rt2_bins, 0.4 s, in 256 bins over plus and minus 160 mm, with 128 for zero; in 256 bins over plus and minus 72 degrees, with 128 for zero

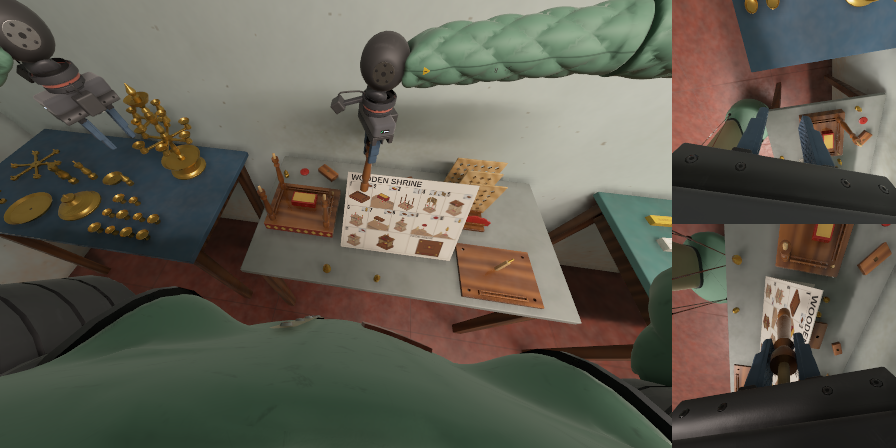R 590 -1 1187, -1 -1 -100, 92 38 -1, 25. L 499 606 1232, 0 0 -100, 93 -38 0, 40. Base. Head 9 59. Camera 128 16 1591, 51 8 -86, 16 -99 0

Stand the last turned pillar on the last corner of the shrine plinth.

0 185 179 142 128 128 128 255 128 128 128 128 128 128 163 128 128 128 128 128
